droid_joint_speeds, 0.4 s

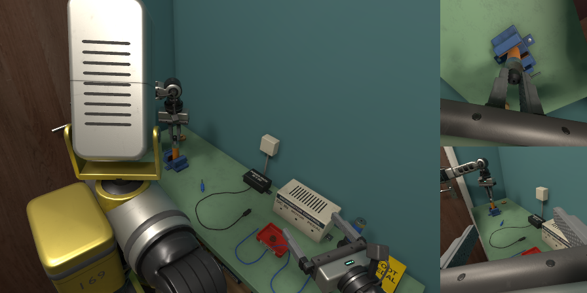R joints -4 43 38 123 -53 79 -49, 334 -255 299, 34 94 -7, 94 -33 10, 110. L joints 66 80 -59 109 -92 98 -102, 379 398 144, 0 0 -100, -77 64 0, 17. Torso joints 397. Base. Camera -71 -407 766, 53 61 -59, 79 -62 6

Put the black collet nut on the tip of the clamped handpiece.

[0.00, 0.00, 0.00, 0.00, 0.00, 0.00, 0.00, 0.00, -0.04, 0.00, 0.06, 0.00, 0.00, 0.01, -2.15, 1.00, 0.000, 0.000, 0.000, 0.000]
